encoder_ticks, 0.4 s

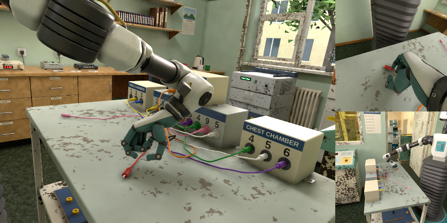R joints -8 67 70 97 -109 -104, 151 -569 836, -43 -3 -90, -8 100 0, 11, tips 17 29 106, 17 65 108, 6 44 74, -10 40 66, -21 40 60. Torso joints 373. Base. Camera -322 -749 1109, 93 25 -27, 28 -96 8
1952,2810,2841,3151,807,859,11,17,29,106,17,65,108,6,44,74,-10,40,66,-21,40,60,373,0,0,2048

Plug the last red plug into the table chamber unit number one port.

1955,2807,2833,3147,805,852,11,17,28,107,17,65,108,6,44,75,-10,40,65,-21,40,60,373,29,34,2046
